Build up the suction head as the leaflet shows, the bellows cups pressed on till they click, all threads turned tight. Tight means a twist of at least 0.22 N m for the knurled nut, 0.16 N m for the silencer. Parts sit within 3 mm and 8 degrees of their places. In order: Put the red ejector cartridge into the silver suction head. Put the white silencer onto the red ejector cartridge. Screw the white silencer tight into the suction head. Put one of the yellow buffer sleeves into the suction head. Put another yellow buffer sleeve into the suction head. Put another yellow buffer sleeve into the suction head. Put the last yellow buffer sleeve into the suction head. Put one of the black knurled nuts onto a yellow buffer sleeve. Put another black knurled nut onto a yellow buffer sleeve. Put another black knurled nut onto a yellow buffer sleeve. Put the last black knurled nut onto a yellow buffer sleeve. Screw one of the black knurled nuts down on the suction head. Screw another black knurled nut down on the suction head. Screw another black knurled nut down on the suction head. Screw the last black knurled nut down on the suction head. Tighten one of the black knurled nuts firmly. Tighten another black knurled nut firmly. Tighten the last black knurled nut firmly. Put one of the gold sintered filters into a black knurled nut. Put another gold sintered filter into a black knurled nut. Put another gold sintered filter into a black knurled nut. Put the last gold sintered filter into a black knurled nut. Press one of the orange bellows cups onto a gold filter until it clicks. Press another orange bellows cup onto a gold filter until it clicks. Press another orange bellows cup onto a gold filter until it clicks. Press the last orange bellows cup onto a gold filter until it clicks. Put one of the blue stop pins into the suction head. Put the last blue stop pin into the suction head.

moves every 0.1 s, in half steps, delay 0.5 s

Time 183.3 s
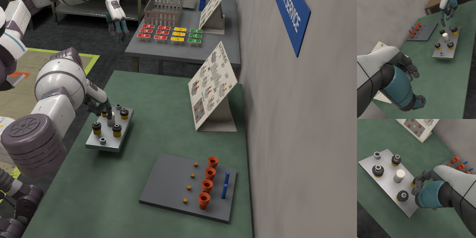C536 R425700519474596494594527521000t544596617i540636650m507550580e422635400 L438669641500600500439500579050t521477653i530407655m506406654e320648680

hold
R500500502
hold
hold
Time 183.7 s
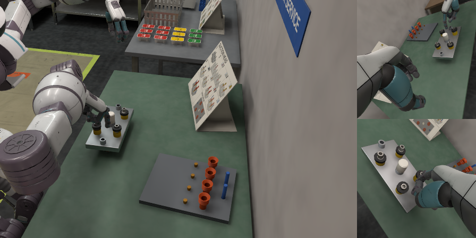C536 R425709514474596491592528529000t544596617i540636650m507550580e420642395 L438669641500600500439500579050t521477653i530407655m506406654e320648680

R512500502e500494500
R526500506e502494504
R528500514
R518502524
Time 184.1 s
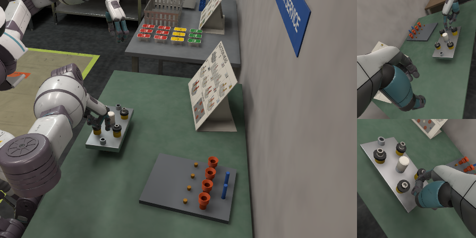C536 R425711514474596491592528529000t544596617i540636650m507550580e421644395 L438669641500600500439500579050t521477653i530407655m506406654e320648680

R516500528
R518502528i502507498
R524502522i502511496
R530502514i501514495
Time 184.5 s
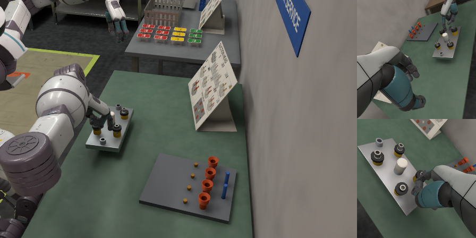C536 R428711515474596491592528529000t544596617i540634651m507550580e421643395 L438669641500600500439500579050t521477653i530407655m506406654e320648680

R532502502i499515495
R532500492i498512496
R528500484i497508497
R522500478i496505498
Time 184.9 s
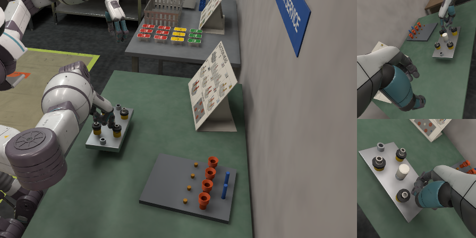C536 R431711520473596491591528530000t544596617i541627653m507550580e424644401 L437668641500600500439500579050t521477653i530407655m506406654e320648680

R512500474i496502499e486496474
R504500472i496500500
R496500474i499493503
R488502478
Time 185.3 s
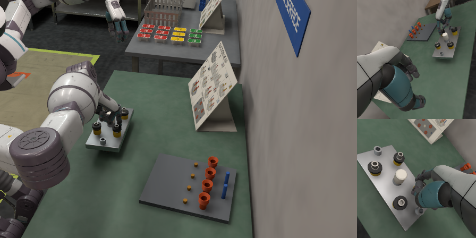C536 R436711521473596491591528530000t544596617i543642648m507550580e425645401 L438669641500600500439500579050t521477653i530407655m506406654e320648681

R482502482i501492503
R474502486500500500500i501490504
R470500496i502490504
R468500504
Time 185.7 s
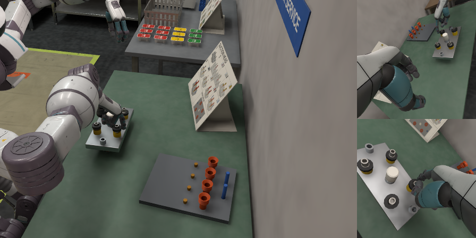C536 R438711515474596491592528529000t544596617i539646646m507550580e422644397 L438669641500600500439500579050t521477653i530407655m506406654e320648680

R472500516i504490504
R476500524i504490504
R482502532i509490503
R488502536i511495501e516496526
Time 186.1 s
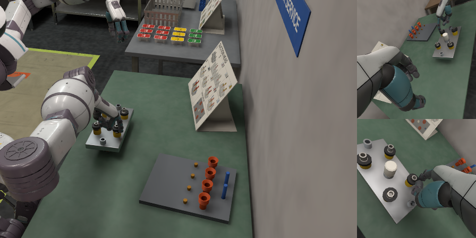C536 R435712512474596492592527528000t544596617i537644646m507550580e420645393 L438669641500600500439500579050t521477653i530407655m506406654e320648680

R502502534i509499500e516498526
R512500528i505503499e512496520
R520502520i504508498
R524502512i503509497
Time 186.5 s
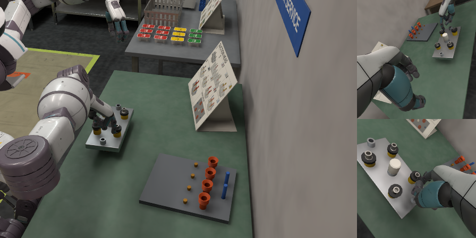C536 R430711513474596492593527526000t544596617i532630652m507550580e421644394 L438668640500600500439500579050t521477653i530407655m506406654e320648680

R528498504i501509497
R528500496i499507498
R526502488i497508498
R522502480i495507498
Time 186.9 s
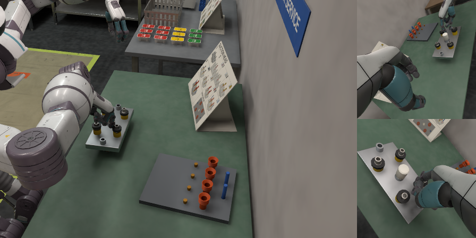C536 R431712520474596491592528529000t544596617i544625653m507550580e424644401 L438669641500600500439500579050t521477653i530407655m506406654e320648681

R516502474i494505498
R506500470i493502500
R498500470i494499501
R488500474i493498501
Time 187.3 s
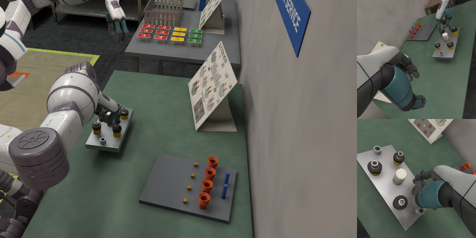C536 R435712521474596491591528530000t544596617i548633650m507550580e425644401 L438669641500600500439500579050t521477653i530407655m506406654e320648680

R480500480i494496502
R474500486i495495502e490492484
R472500494i498489505
R472500502i498488505
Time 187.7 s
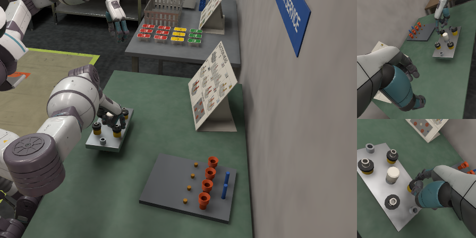C536 R438712516474596492592527530000t544596617i544644646m507550580e423646397 L438669641500600500439500579050t521477653i530407655m506406654e320648680

R472502510i503490504
R474502520i506489504
R482502528i508492503
R488502534i510494503
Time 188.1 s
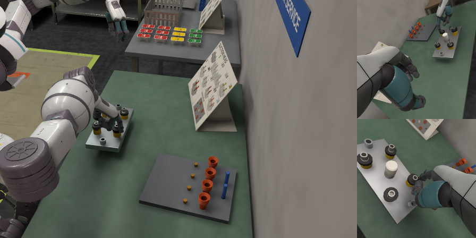C536 R435712512474596492592527528000t544596617i535646645m507550580e420645393 L438669641500600500439500579050t521477653i530407655m506406654e320648680

R500502534i510499501
R510502530i506500500
R520502522i505504499
R526500514i503507498e506496510
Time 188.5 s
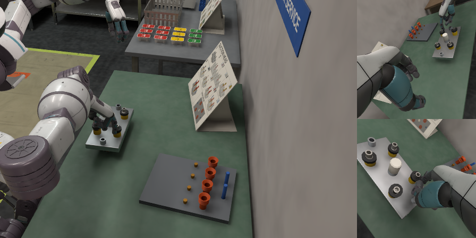C536 R431712513474596492593527526000t544596617i530632650m507550580e420644394 L438668640500600500439500579050t521477653i530407655m506406654e320648680

R528500506i502510497
R530500498i502511497
R528500488i499513496
R528500480i496513496
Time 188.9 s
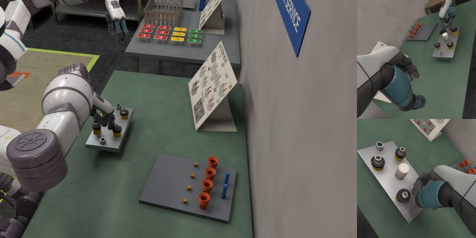C536 R431713520474596491592528529000t544596617i541622654m507550580e424645401 L438669641500600500439500579050t521477653i530407655m506406654e320648681

R520500472i493511496
R510500468i492507497
R498500470
R488500474i494501500
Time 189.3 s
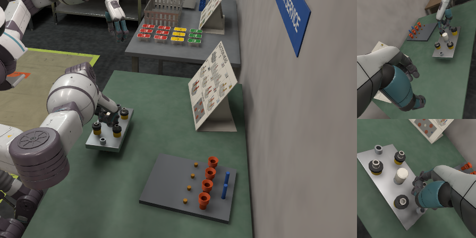C536 R435713521473596491591528530000t544596617i547627652m507550580e425645401 L437669641500600500439500579050t521477653i530407655m506406654e320648680

R482500480i495495503
R478500484i496492504
R474502494
R472502502i499491504e500492500
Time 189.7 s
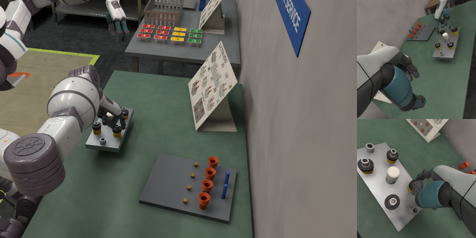C536 R438713516474596492591528530000t544596617i543645646m507550580e423646397 L438669641500600500439500579050t521477653i530407655m506406654e320648680

R472502510
R474500520i503492503
R480502528i506491504
R488502534i509491503
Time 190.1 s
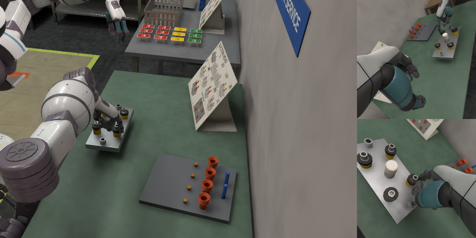C536 R435713512474596492592527528000t544596617i536646645m507550580e420646393 L438669641500600500439500579050t521477653i530407655m506406654e320648680

R496502536i513493503
R506504536i515500500
R518502530i509504499
R526502518i508507498
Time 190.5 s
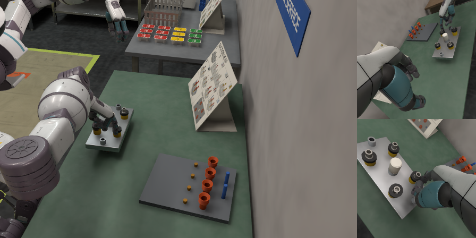C536 R431713513475596492593527526000t544596617i528639648m507550580e420645394 L438668640500600500439500579050t521477653i530407655m506406654e320648680

R530500506i505509497
R530500498i505511496
R528500490i500509497e496496490
R526500482i497513496
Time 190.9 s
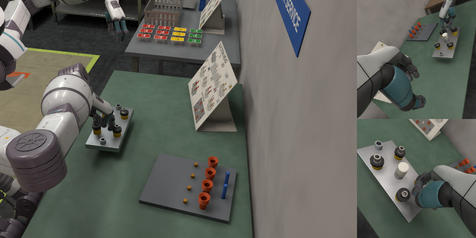C536 R430713519474596491592527528000t544596617i539622653m507550580e424645399 L437669641500600500439500579050t521477653i530407655m506406654e320648680

R520500476i494508498
R510500470i492506499
R500500470i493503500
R492500472i496500501
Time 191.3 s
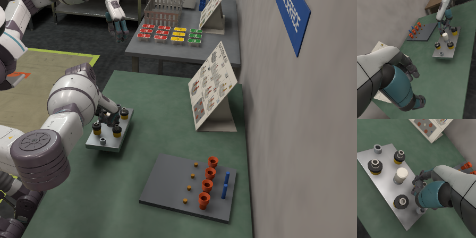C536 R435713521473596491591528530000t544596617i549629651m507550580e425646401 L438669641500600500439500579050t521477653i530407655m506406654e320648681

R484500478i495499501
R478500484i496497502
R480502492i497495503
Ri499493504
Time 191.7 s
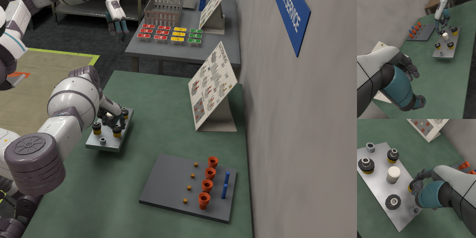C536 R438713516474596492591528530000t544596617i545644646m507550580e423646397 L438669641500600500439500579050t521477653i530407655m506406654e320648680

R494500500i501490505
Ri501487505
Ri501486506
Ri502487505
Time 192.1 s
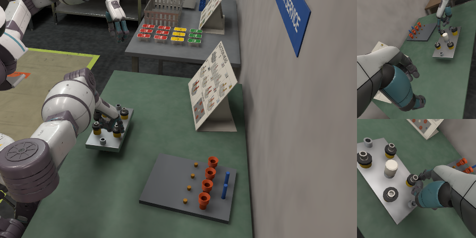C536 R435713512474596492592527529000t544596617i539649644m507550580e420646393 L438669641500600500439500579050t521477653i530407655m506406654e320648680

Ri503487504
hold
Ri504491502
R498500498i505494502
